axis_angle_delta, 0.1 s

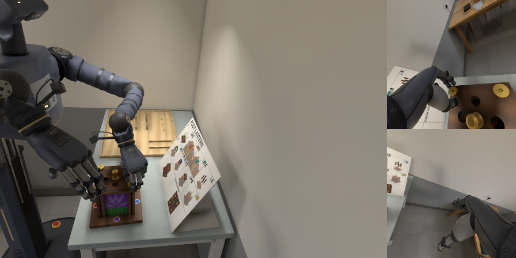R 400 -420 418, 0 0 -100, 97 -26 0, 96, tips 15 -12 123, 21 106 124, 4 106 125, -13 107 122, -28 104 102. L 454 -149 173, -1 0 -100, -66 75 0, 30, tips 15 -24 124, 24 -69 125, 6 -70 125, -10 -41 63, -22 -40 57. Base. Camera 615 -836 817, 5 87 -50, 99 1 11

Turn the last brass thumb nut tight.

right position: 0.0 -0.1 0.0; thumb: 0.0 0.0 0.0
left position: 0.1 -0.1 -0.1; rotation: 0.02 0.00 1.00 26.3; gripper: 2.7; thumb: 0.0 -0.3 0.0; index: 0.0 0.2 0.0; middle: 0.0 0.3 0.0; ring: 0.0 0.0 0.3; little: 0.1 0.1 0.3
base: 0.0 0.0 0.0
